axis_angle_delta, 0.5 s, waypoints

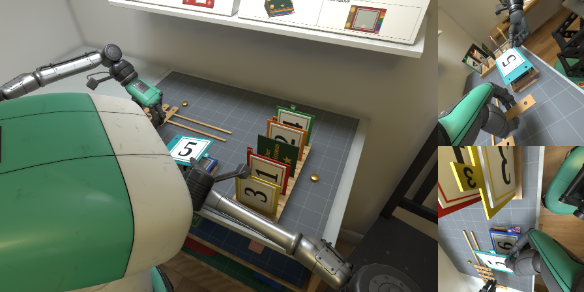R 356 222 101, 33 94 -14, 1 -15 -99, 0, tips 15 40 125, 16 55 126, 7 45 63, -10 43 56, -22 42 51. L 352 467 86, 0 0 -100, -43 90 0, 20, tips 15 -30 124, 24 -65 125, 7 -65 125, -10 -43 56, -22 -42 51. Base. Camera 142 -237 667, 38 59 -71, 81 -59 -6

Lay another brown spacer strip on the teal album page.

right position: 0.1 0.0 -1.1; rotation: 0.73 0.69 0.00 1.8; thumb: 0.3 1.3 -0.4; index: 0.2 -1.4 -0.5; middle: 0.0 0.0 0.0; ring: 0.0 0.0 0.0; little: 0.0 0.0 0.0
left position: 0.0 0.0 0.0; gripper: 0.5; thumb: 0.1 -1.0 -0.3; index: -0.1 0.5 -0.1; middle: 0.0 0.5 -0.2; ring: 0.0 0.0 0.0; little: 0.1 0.1 0.1
base: 0.0 0.0 0.0
